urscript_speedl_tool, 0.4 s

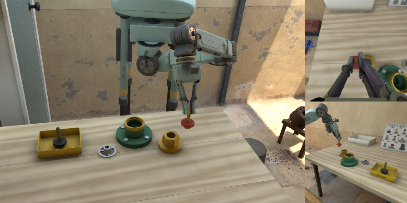R 154 576 871, 12 84 -53, -98 0 -22, 11. Camera 728, 3 54 84, 100 -5 0

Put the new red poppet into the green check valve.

speedl(in_tool([-0.060, 0.201, -0.056, -0.22, 0.00, 0.35]), a=5)
rq_move(254)
